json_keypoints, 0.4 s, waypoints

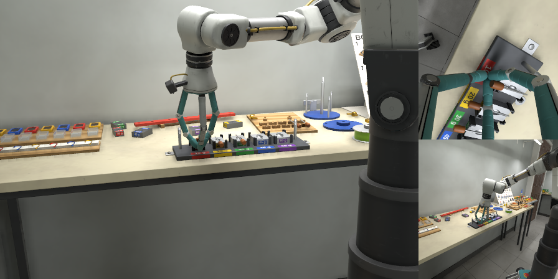R 503 -107 35, 16 -14 -98, 74 -64 21, 2, tips 0 -8 200, 6 3 199, -6 3 199. Base. Camera -183 697 342, 61 -75 -27, -78 -63 -3
{"arm": {"points": [484.5, -90.9, 152.1, 495.4, -100.2, 32.5, 511.5, -114.1, 37.0], "thumb": [0.0, -8.5, 199.5], "index": [6.1, 2.8, 199.3], "middle": [-6.0, 3.0, 199.4]}, "base": [0.0, 0.0, 0.000]}

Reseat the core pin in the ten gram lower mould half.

{"arm": {"points": [481.1, -88.0, 151.0, 492.3, -97.7, 31.4, 507.8, -111.0, 35.8], "thumb": [0.0, -8.2, 199.5], "index": [5.8, 2.7, 199.1], "middle": [-5.7, 2.8, 199.2]}, "base": [0.0, -0.1, 0.000]}
